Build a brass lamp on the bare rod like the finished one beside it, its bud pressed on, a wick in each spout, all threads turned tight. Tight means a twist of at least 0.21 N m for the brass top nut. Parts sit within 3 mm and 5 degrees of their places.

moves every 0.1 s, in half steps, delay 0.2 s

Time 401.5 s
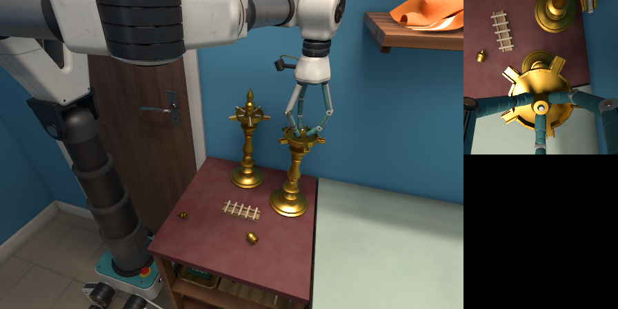C538 R551591390502600499586498551021t500483699i515509699m486508699e474515336

R498510502
hold
hold
hold
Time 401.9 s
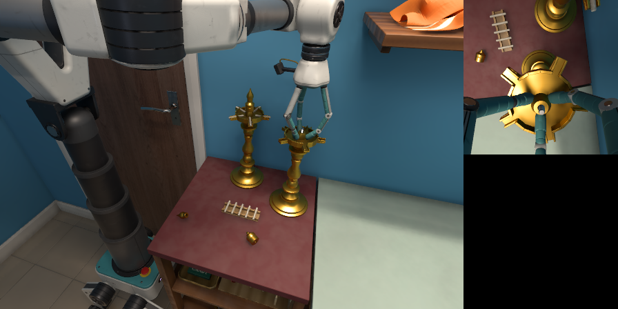C538 R550593390502600499586498551021t500483699i515509699m486508699e474516336

Rt500508497i490494496m510494496
R498498502t500499500i500500501m501500500
R496490503i501500500m499500500
R496478503t500498500i502501500m499501500
R496466503t500498500m499501500
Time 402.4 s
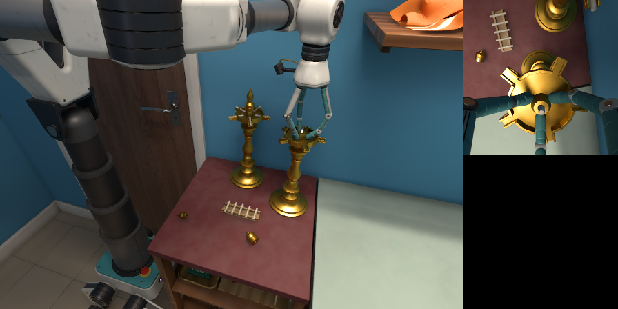C538 R551593390502600499586498551022t500482699i515509699m485509699e474517337

R496458501500498500500t500498500i502501500m498501500
R479460490498488500500t500492500i507504500m492504500
R460468474496476501500t500491500i508505500m491505500e491480449
R430482447492462502500t500492500i507504500e478484406
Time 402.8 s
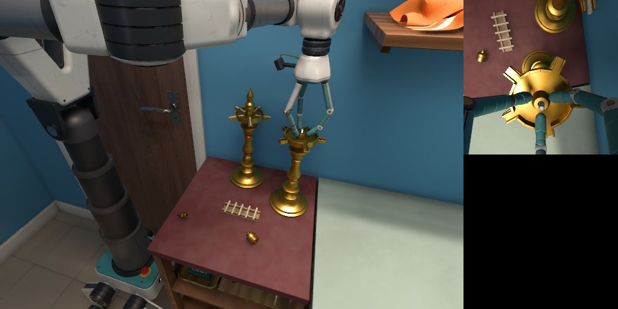C538 R550590390503600499586498551027t500480699i517510699m483510699e474515336

R405500420490450500500e468490376
R394534406490448500500e457510366
R395566401490452500500e450526371
R408600413490460500500e451542394
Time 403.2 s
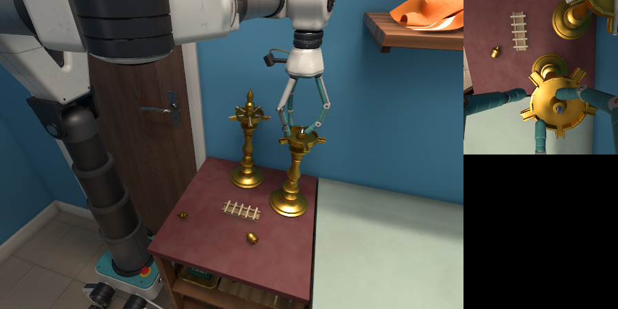C538 R542586384503600497576500565046t500470699i526515699m475514699e471512324

R421626427492466500500
R434642440491470498500
R443652451493472497500
R450658457493474497500
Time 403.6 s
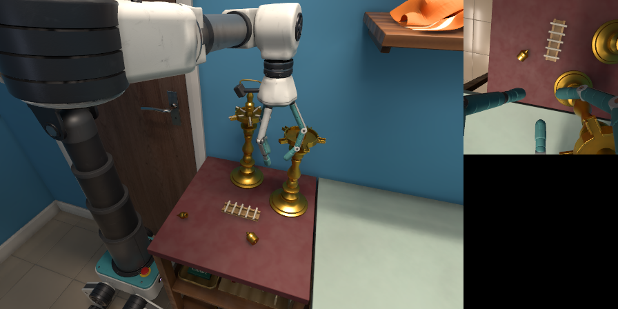C538 R528599368505600492559503581047t500470699i526515699m474515699e464517305

R455660462493476497500e471576480
R460662466493478497500
R465656471493480497500
R470636476496484499500
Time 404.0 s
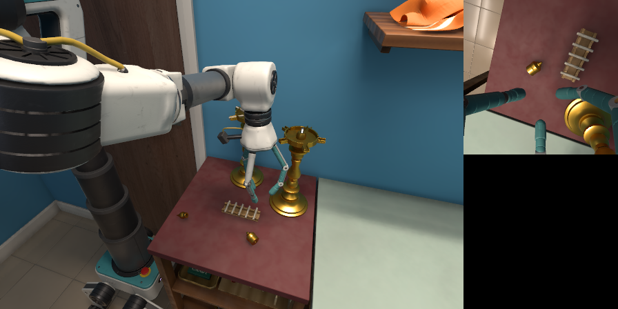C538 R520624360508599490547506588047t500470699i526515699m474515699e458529299

R478606482498488498500
R488566490
hold
hold
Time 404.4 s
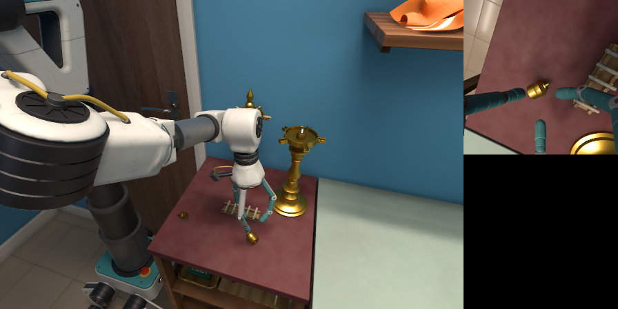C538 R515646356509599488538508592047t500470699i526515699m474515699e455540299

hold
hold
hold
hold
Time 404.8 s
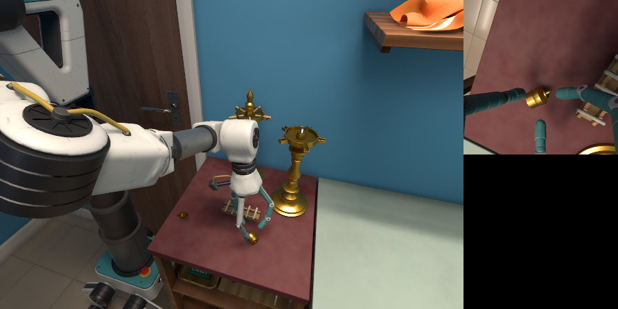C538 R515650355510599488537508593047t500470699i526515699m474515699e454542299

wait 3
R500514502498500500500
R500532502
R500548502e502522518
R500550502
R498538502
hold
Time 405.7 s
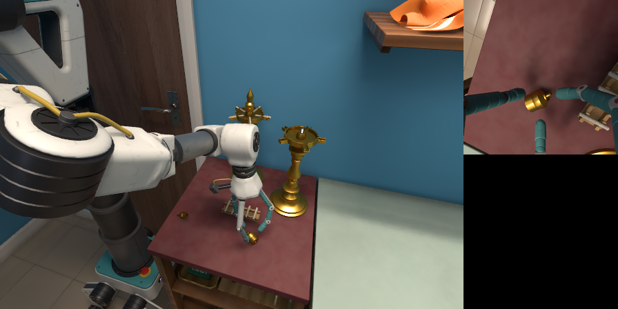C538 R515654355510599487537509593047t500470699i526515699m474515699e454544301

hold
hold
hold
hold
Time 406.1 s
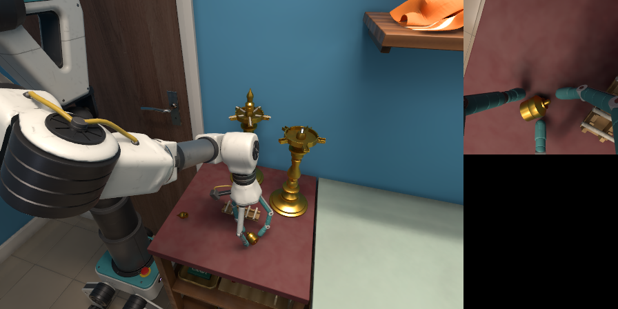C538 R515659355510599487537509593047t500470699i526515699m474515699e454547302

Rt500508500m508495500
hold
Rt500508500m509495500
Rt500506500
Rt500508501m507496500
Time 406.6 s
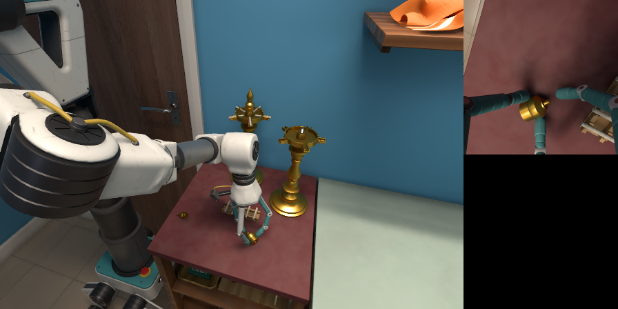C538 R515659355510599487537508593037t500477699i526515699m481511700e454547302

Rm509494499
Rt500509500m510492498
Rt500511497m511490496
Rt500512496m510488496
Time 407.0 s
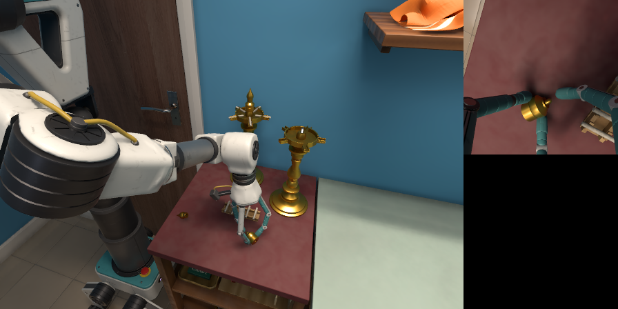C538 R515659355510599487537508593034t500480701i526515699m483512701e454547302

Rt500510496m509486495
hold
hold
hold
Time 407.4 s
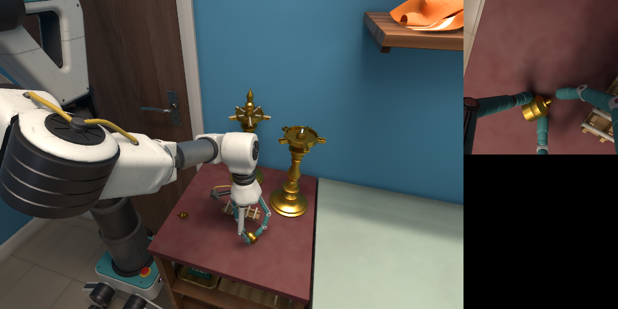C538 R515659355510599487537508593033t500481700i526515699m484512701e454547302

R500476502503506495500
R506450501510516488500
R520410500523534475500
R530380498535552464500
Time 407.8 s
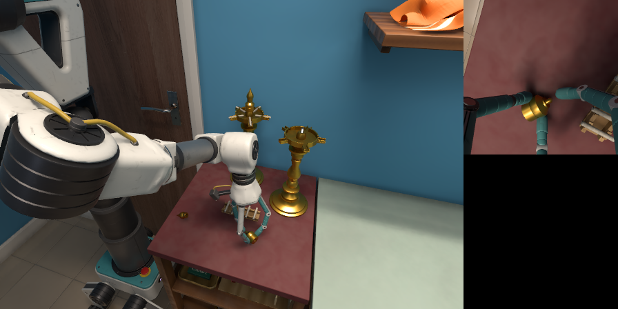C538 R515658355511599488538507592034t500480700i526515699m484512700e454547302

R543358499548566457500e426480401
R548348504558574455500e417492407
R551346510564574456500e413502418
R548346516569572459500e417516434
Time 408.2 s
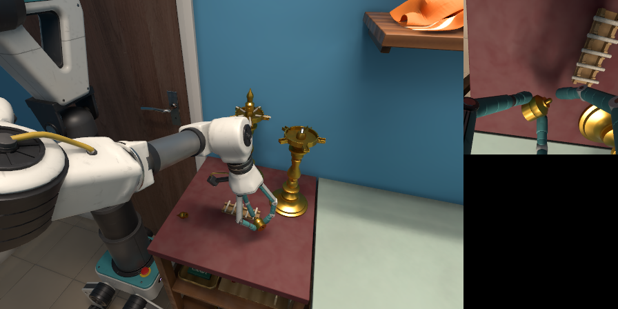C538 R521641356527596501561482578034t500480700i526515699m484512700e446544290

R546346525572568462500e424526451
R546348533572564464500e434536467
R544350544575560468500e443548483
R542356554579558469500e451566502
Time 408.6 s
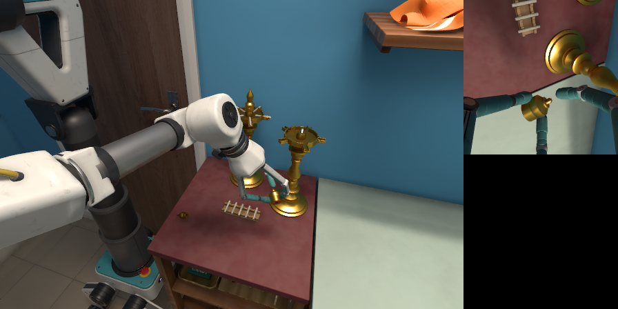C538 R531616359551584519575446537034t500480700i526515699m483511700e434545279

R543368569590558471500e455594528
R545382587601560473500e457628560
R549406604613556474500e455664606
R549430614618552477500e446688650
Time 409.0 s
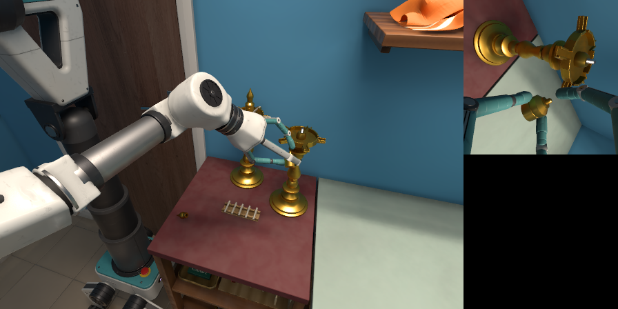C538 R539593369571563531569429485034t500480700i526515699m483511700e427554279

R542462604602540480500e442672663
R532486585581528485500e446636650
R519500553549516492500e461584604
R508504529525508495500e476544558
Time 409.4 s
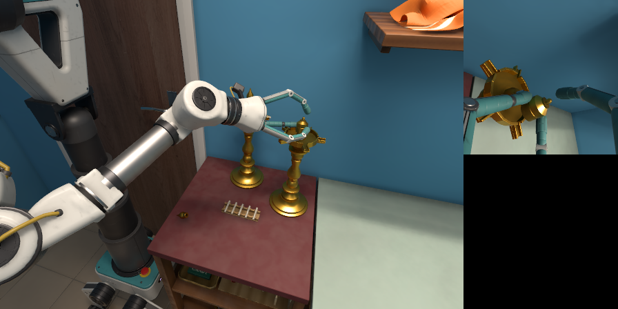C538 R548581386586533539551448431034t500480700i526515699m483511700e421580298

hold
hold
hold
hold
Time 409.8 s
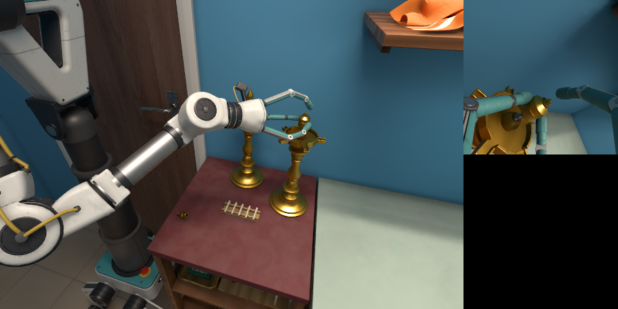C538 R550581390589524539546458421034t500480700i526515699m483511700e416590311

hold
hold
R499496504
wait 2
R499500504498502498500
R497506505495506495500
R497510505495506495500
R497512505
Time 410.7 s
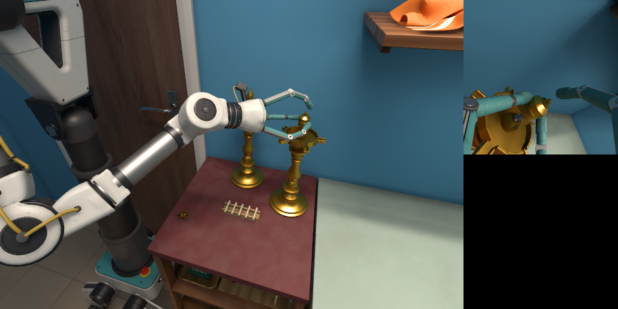C538 R550581391589524539545458421034t500480700i526515699m483511700e416590312

R497510505
R498508502
R498508502
R498508502
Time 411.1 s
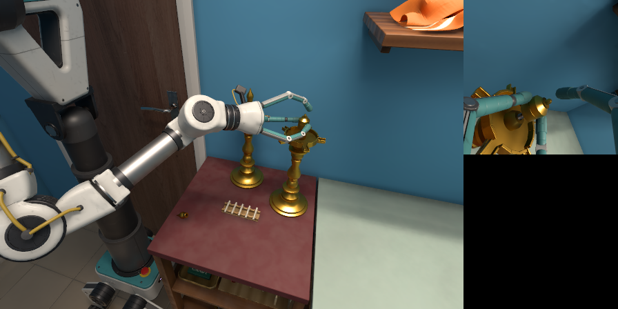C538 R550582391591522536542456421034t500480700i526515699m483511700e414593315

R498510502
R499508504
R499504504
hold
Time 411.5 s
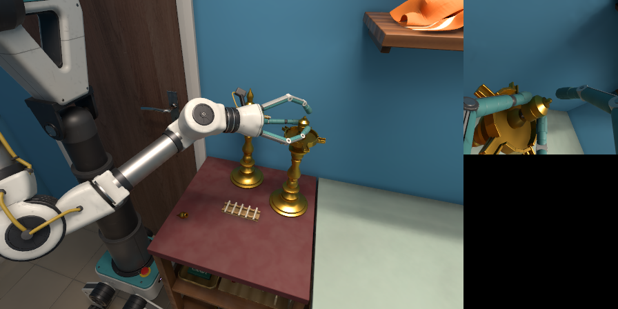C538 R550584391591522536542456421034t500480700i526515699m483511700e413593315

hold
R497498505498500498500t500501499m502498499
R495496503494498499500t500501500m501499500
R483484497477494499500t500499500m499500500
